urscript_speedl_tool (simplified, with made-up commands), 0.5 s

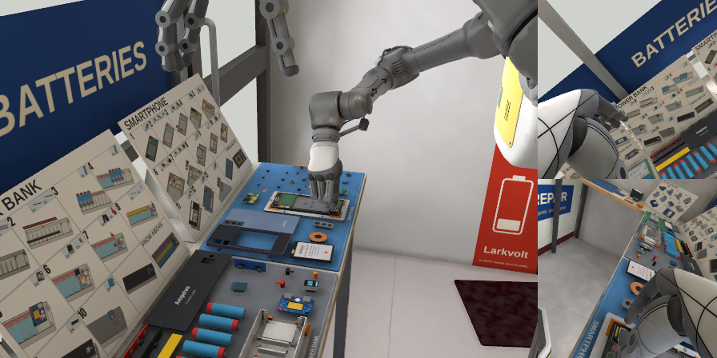R 146 572 1053, 15 98 -8, -34 -3 -94, 3, tips 18 38 122, 19 66 124, 7 47 80, -11 44 71. L -37 118 542, 0 100 0, 96 0 -27, 104, tips 9 10 133, 25 -112 135, 6 -113 135, -11 -113 131. Base. Camera 1464, 0 43 90, 100 1 0

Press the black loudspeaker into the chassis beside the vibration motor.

right: speedl(in_tool([0.001, 0.000, 0.020, -0.01, -0.01, 0.00]), a=5)
right: rq_move(255)
right: set_thumb([0.001, 0.005, -0.001])
right: set_index([0.001, -0.004, -0.002])
right: set_middle([0.000, 0.000, -0.001])
right: set_ring([0.000, 0.000, -0.001])
left: speedl(in_tool([0.000, 0.000, 0.000, 0.00, 0.00, 0.00]), a=5)
left: rq_move(0)
left: set_thumb([0.000, 0.000, 0.000])
left: set_index([0.000, 0.000, 0.000])
left: set_middle([0.000, 0.000, 0.000])
left: set_ring([0.000, 0.000, 0.000])
set_base([0.000, 0.000, 0.000])
